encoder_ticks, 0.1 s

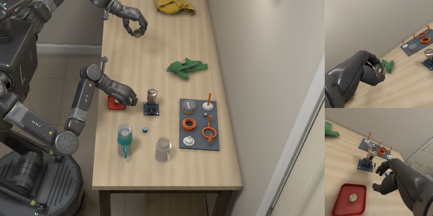R joints 59 10 -62 110 10 -102 77, 496 35 927, 22 14 -96, 97 -15 20, 33, tips 15 23 124, 24 71 126, 6 71 125, -10 41 66, -21 39 60. L joints 125 66 -98 122 63 -76 66, 495 280 1116, 29 3 -96, -95 -12 -29, 28, tips 15 -26 125, 21 -69 126, 4 -67 125, -13 -61 122, -28 -63 109. Torso joints 259. Base. Camera 719 -1328 2356, -3 69 -73, 99 12 7
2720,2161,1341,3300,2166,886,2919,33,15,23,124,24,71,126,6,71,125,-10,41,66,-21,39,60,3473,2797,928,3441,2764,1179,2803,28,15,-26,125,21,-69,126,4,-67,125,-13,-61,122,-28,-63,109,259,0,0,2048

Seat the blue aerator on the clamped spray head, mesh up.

2716,2141,1357,3264,2125,839,2975,33,15,23,124,23,71,126,6,71,125,-10,41,66,-21,39,59,3473,2796,928,3441,2764,1179,2804,12,18,-49,118,20,-53,122,4,-60,122,-13,-61,122,-28,-63,109,259,0,0,2048
